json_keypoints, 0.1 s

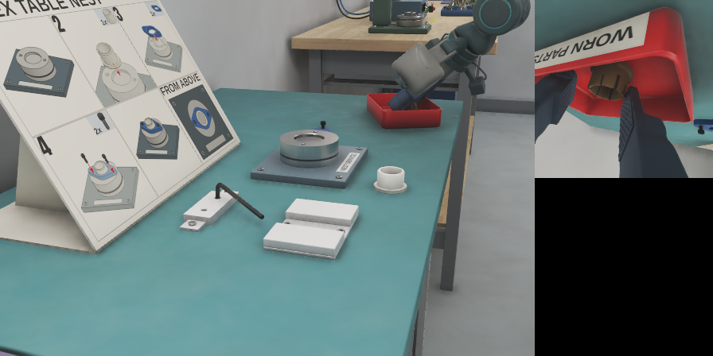R 601 -132 32, 69 8 -72, -11 99 0, 50. Camera 19 829 297, 65 -67 -35, -72 -69 -2
{"arm": {"points": [518.1, -141.3, 118.2, 604.5, -166.8, 31.7, 596.9, -97.7, 31.6]}}

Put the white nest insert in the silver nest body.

{"arm": {"points": [517.9, -140.0, 127.1, 604.3, -165.6, 40.6, 596.6, -96.4, 40.4]}}
